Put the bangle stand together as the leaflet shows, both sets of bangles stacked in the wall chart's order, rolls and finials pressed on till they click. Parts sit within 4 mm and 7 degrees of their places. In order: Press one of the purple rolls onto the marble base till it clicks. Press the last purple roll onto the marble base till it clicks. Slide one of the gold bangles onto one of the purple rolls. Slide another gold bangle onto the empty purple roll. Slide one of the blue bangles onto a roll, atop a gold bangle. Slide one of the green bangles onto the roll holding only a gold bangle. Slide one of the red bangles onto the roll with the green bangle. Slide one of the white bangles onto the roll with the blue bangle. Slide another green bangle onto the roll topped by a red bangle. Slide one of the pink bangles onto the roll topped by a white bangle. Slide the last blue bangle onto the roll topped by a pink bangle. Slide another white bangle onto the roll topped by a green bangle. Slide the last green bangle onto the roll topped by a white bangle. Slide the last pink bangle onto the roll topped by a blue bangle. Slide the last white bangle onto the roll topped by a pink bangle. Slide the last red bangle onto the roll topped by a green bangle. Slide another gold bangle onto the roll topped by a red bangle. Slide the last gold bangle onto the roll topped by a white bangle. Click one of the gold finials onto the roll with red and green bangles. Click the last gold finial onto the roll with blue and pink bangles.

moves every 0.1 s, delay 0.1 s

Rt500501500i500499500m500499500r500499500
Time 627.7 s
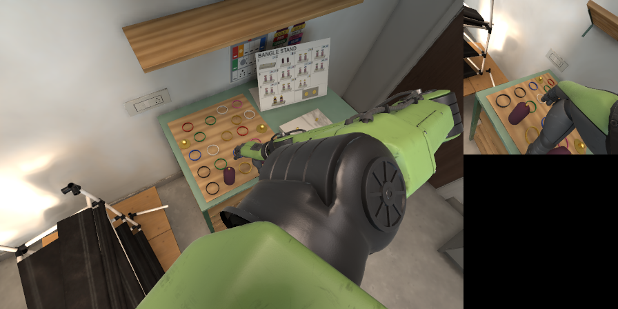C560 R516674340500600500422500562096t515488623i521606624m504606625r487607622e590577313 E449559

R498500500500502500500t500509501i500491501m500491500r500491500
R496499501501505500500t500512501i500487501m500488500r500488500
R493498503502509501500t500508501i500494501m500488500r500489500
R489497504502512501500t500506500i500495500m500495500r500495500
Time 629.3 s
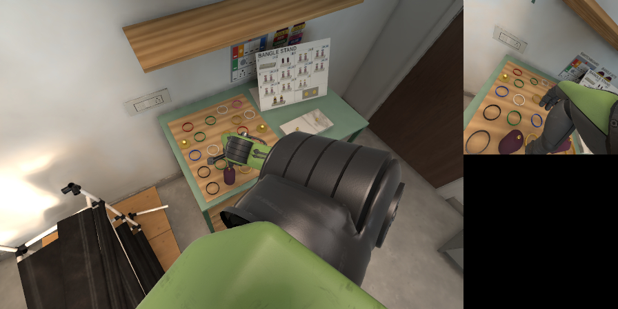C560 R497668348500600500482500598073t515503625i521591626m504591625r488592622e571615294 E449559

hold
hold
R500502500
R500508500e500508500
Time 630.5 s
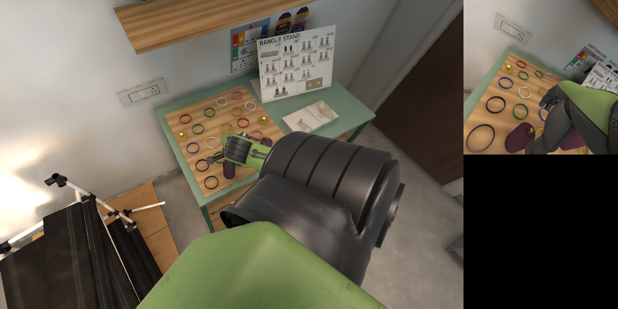C560 R497669348500600500482500598073t515503625i521591626m504591625r488592622e570615293 E449559

Re501505500
hold
hold
hold
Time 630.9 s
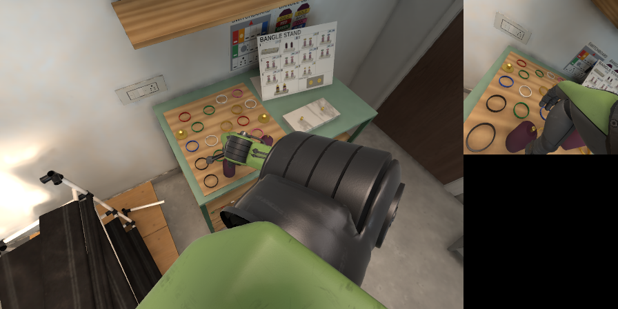C560 R497668348500600500483500598073t515503625i521591626m504591625r488592622e570616294 E449559

hold
R500505499500497500500
R501511497500495500500
R501520497500492500500
R501527499500491500500
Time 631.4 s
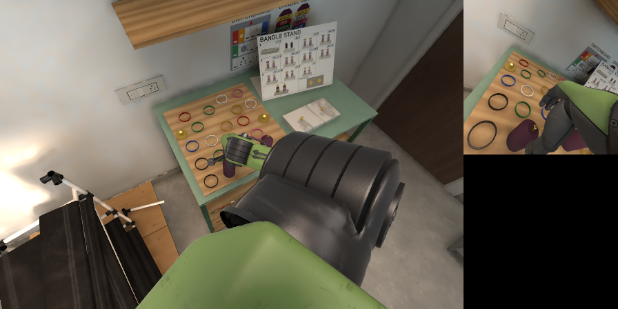C560 R497670347500600500479500598073t515503625i521591626m504591625r488592622e571616293 E449559

R500528500500492500500
R500526499500493500500t500503500i500498500m500496500r500496500
R500520500500495500500t500511500i500490500m500488500r500488500
R500514500500497500500t500511500i500490500m500488500r500488500
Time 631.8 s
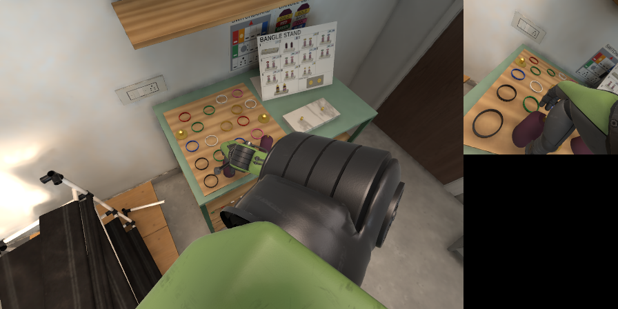C560 R497682347500600500467500594072t515503625i521590626m504590625r488591622e569618288 E449559

R500506500t500510500i500490500m500488500r500488500
R500502500t500510500i500489500m500488500r500488500
Rt500509500i500489500m500495500r500495500
Rt500498500i500498500m500499500r500495500
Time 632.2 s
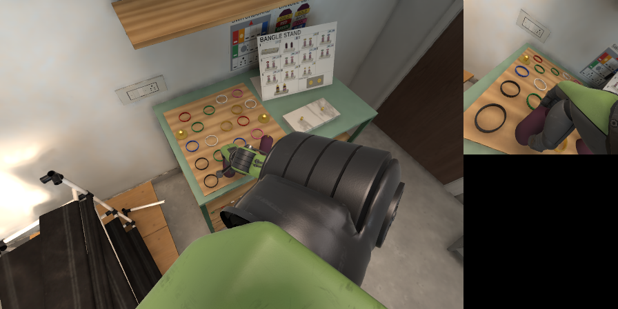C560 R497686347500600500464500593046t515515625i521577626m504576626r488574622e568619287 E449559

R500499500t501513498i500493498m500495498
R500495500500501500500t502528493i499485496m500491497
R500488500500502500500t503539488i499479494m500488496
R500479500500505500500
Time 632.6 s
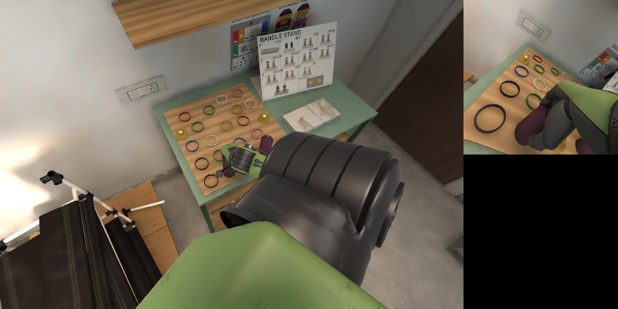C560 R497685347500600500465500594044t515516625i521575625m504575625r488570622e569619287 E449559

R500472500500507500500t503538488i499475494m501485496r500497500
R499473499500507500500m501484496
R500480499500506500500
R500489500
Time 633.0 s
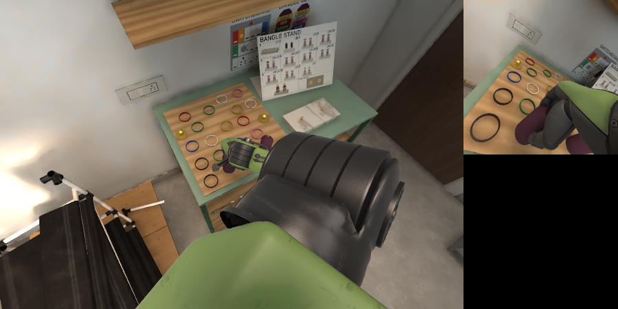C560 R497674347500600500473500596043t515517625i521575626m503575626r488567622e571616291 E449559

R500496500500501500500t502536488i500476493m501485495
Rt502535489i500477494
Rt502534490m501486496
Ri498478494 B500500499
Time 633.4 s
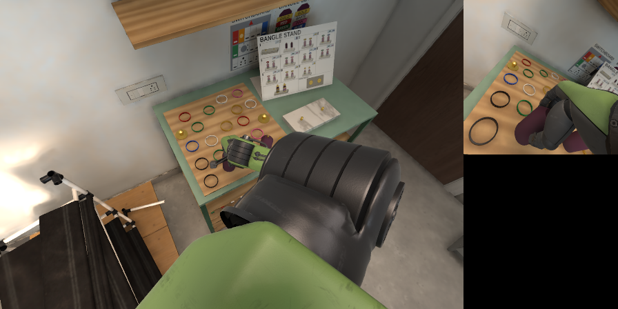C560 R498672347500600500476500597042t515517624i522575626m503575626r488567622e571615292 E449559

Rt502534490i498479494 B500500490
Rt502533490 B500500473
B500500456
B500500444
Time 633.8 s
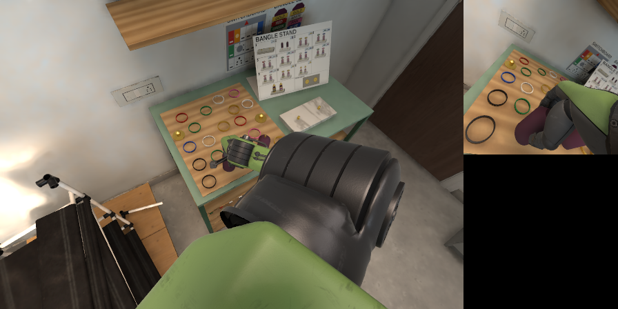C560 R498672347500600500476500597043t515517624i521575626m503574626r488567622e572615292 E449559

R502499500t503535490 B500500438
B500500439
B500500448
R499500499 B500500463
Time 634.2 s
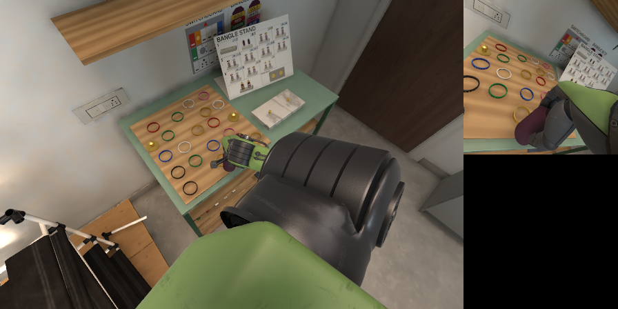C560 R498672347500600500476500597043t515517624i521575626m503574626r488567622e571615292 E449559

B500500481
R498500500
B500500500
R499499500 B500500499
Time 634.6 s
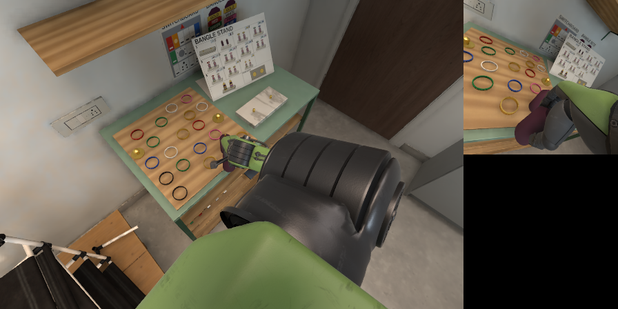C560 R497672347500600500476500597043t515517624i521575626m503574626r488567622e571615292 E449559

B500500496
B500500493
B500500492
B500500491
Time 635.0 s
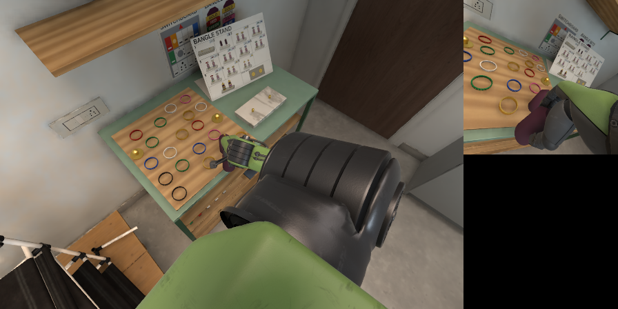C560 R497672347500600500476500597043t515517624i521575626m503574626r488567622e571616292 E449559

B500500489
B500500488
B500500487
B500500486
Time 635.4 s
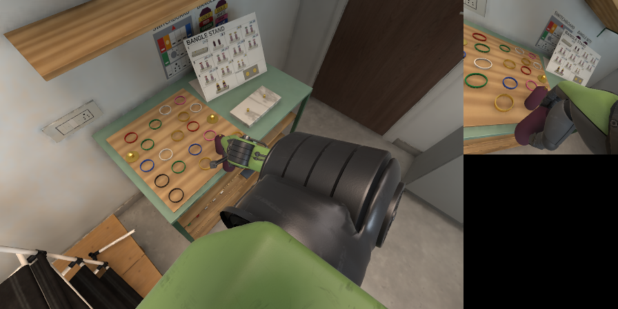C560 R498672347500600500476500597043t515517624i521575626m503574626r488567622e571616292 E449559

B500500485
B500500484
Rt502535489i500478494 B500500484
B500500483
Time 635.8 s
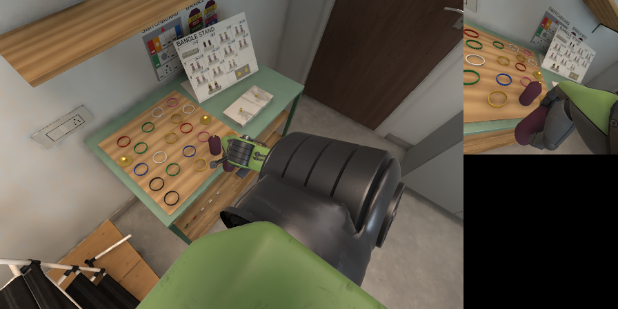C560 R497672347500600500476500597043t515517624i521575626m503574626r488567622e571615292 E449559

B500500483
B500500482
B500500482
B500500482
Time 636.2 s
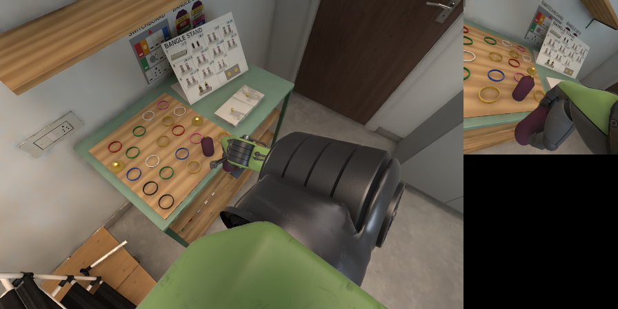C560 R497672347500600500476500597043t514517624i522574626m503574626r488567622e571615292 E449559

B500500483
B500500483
B500500483
B500500483
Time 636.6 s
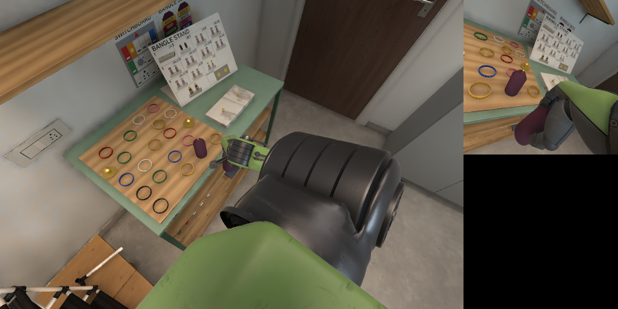C560 R497672347500600500476500597043t514517624i522574626m503574626r488567622e571615292 E449559

B500500484
Rt503535490i498478494m501485495 B500500485
B500500486
B500500487
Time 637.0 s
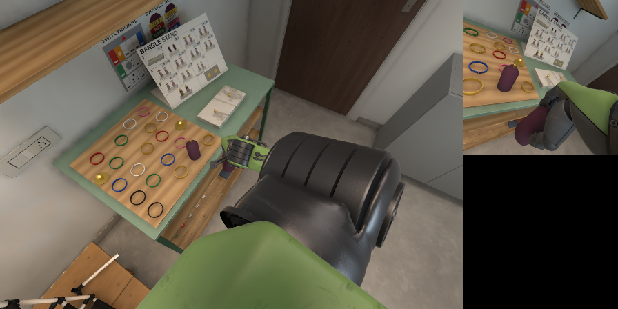C560 R497672347500600500476500597043t514517624i522574626m503574626r488567622e571615292 E449559

B500500488
B500500489
B500500490
B500500491
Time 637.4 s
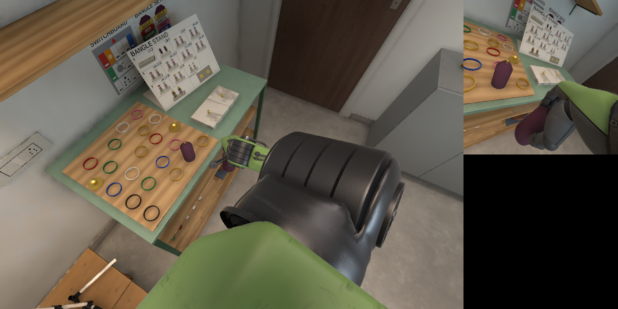C560 R497672347500600500476500597043t514517624i521574626m503574626r488567622e571616292 E449559

B500500493
B500500495
B500500496
hold
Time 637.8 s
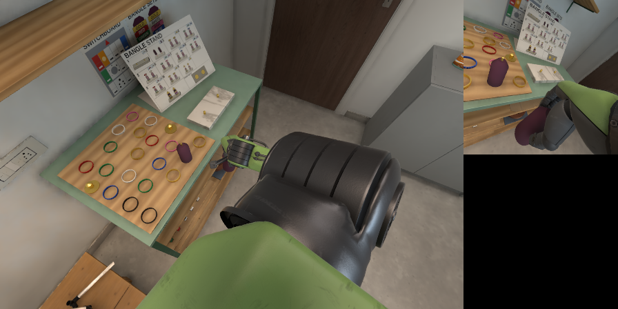C560 R497672347500600500476500597043t514517624i521574626m503574626r488567622e571615292 E449559

hold
hold
hold
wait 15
B498500500
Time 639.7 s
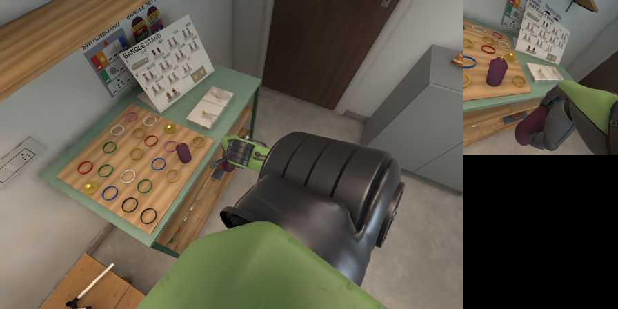C560 R497672347500600500476500597043t514517624i521574626m503574626r488567622e571616292 E449559

B495500500
B493500500
B495500500
hold
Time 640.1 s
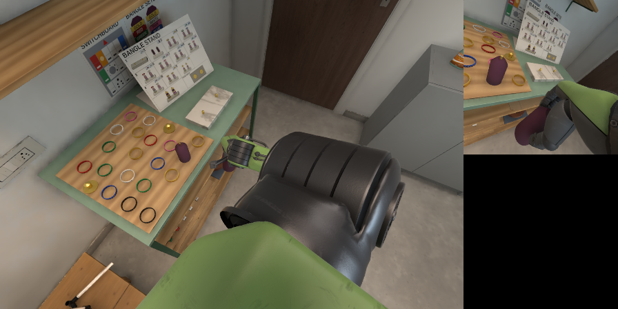C560 R498672347500600500476500597043t514517624i521574626m503574626r488567622e571615292 E449559

hold
hold
hold
hold
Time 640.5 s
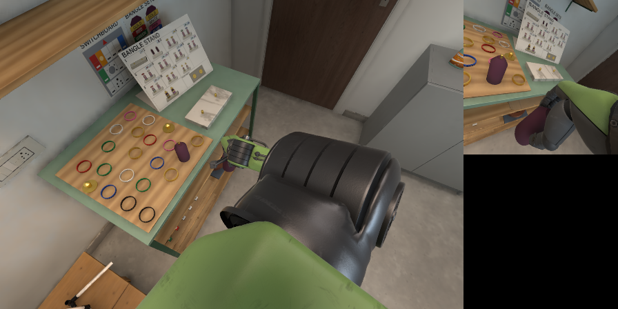C560 R498672347500600500476500597043t514517624i521574626m503574626r488567622e572615292 E449559

hold
hold
hold
hold
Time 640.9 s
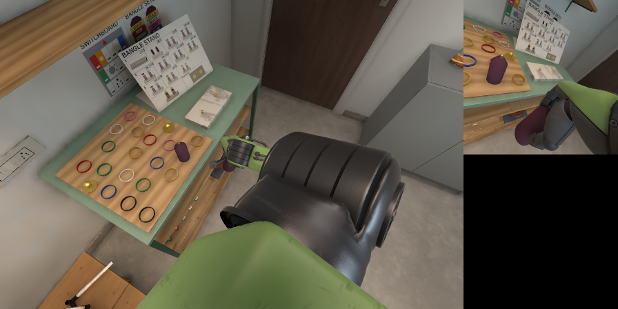C560 R497672347500600500476500597043t514517624i521574626m503574626r488567622e571615292 E449559

hold
hold
hold
hold
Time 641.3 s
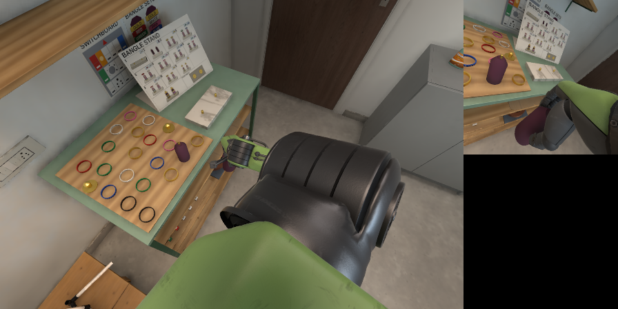C560 R497672347500600500476500597043t514517624i521574626m503574626r488567622e571616292 E449559

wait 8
E508500
E525501
E548502
E574504
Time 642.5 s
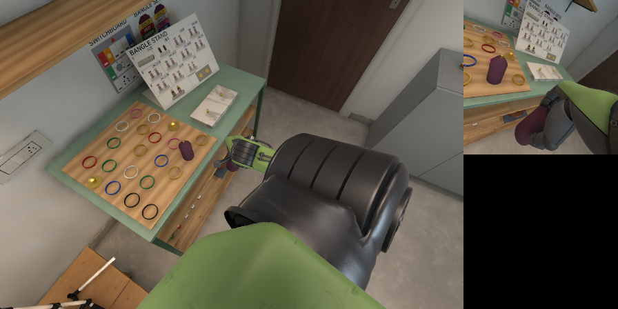C560 R504672347500600500482500598043t514517624i521574626m503574626r488567622e574615288 E452559

E599505
E622506
E642507
E658508
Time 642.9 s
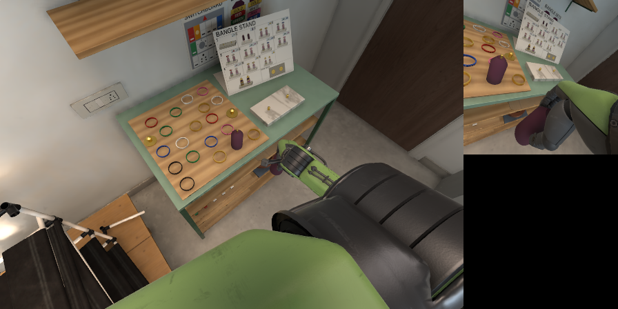C561 R552671335500600500525500597043t514517624i521574626m503574626r488567622e591615252 E477561

E669509
E676509
E678509
E675508
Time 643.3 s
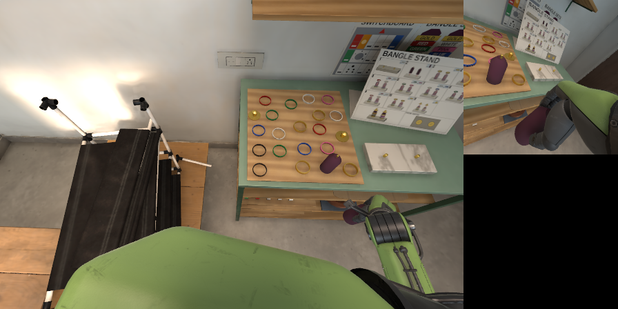C563 R608671275500600500583500556043t514517624i521574626m503574626r488567622e582614187 E518563

E668508
E656508
E640507
E620506
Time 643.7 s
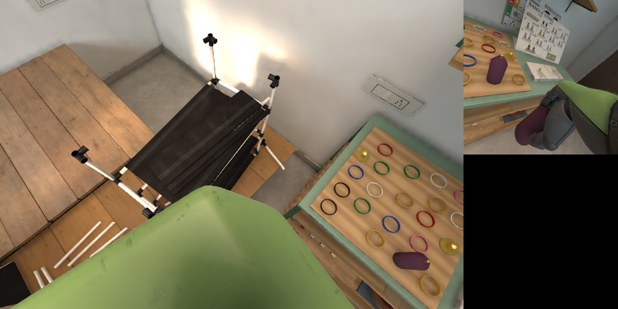C565 R610670194500600500599500487043t514517624i521574626m503574626r488567622e532614145 E560565

E596505
E570503
E542502
hold
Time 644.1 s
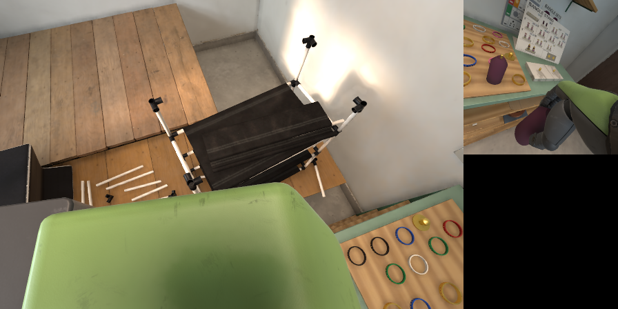C566 R585670154500600500586500449043t514517624i521574626m503574626r488567622e494613141 E583566

hold
hold
hold
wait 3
B500500505
